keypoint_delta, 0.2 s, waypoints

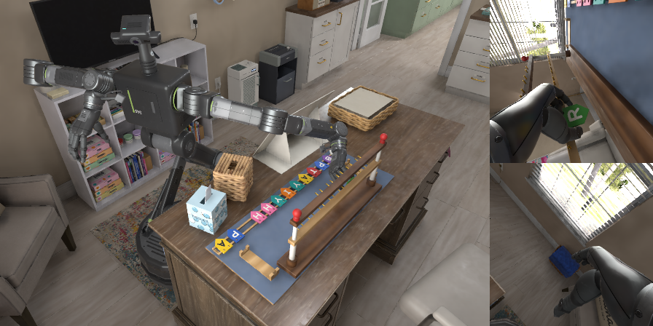R -511 689 954, 0 100 0, -43 0 -90, 96, tips 15 -12 123, 21 106 124, 4 106 125, -13 107 122, -28 104 102. L 394 923 1026, 57 60 -57, 71 0 71, 31, tips 14 -15 125, 14 -78 125, 6 -45 63, -10 -43 56, -22 -42 51. Base. Camera 1838, -1 62 78, 100 1 0

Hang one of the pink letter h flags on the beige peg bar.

R500500500 L499500500504499504498499498t500500500i500500500m500501505r500502503l500502502 B500500500
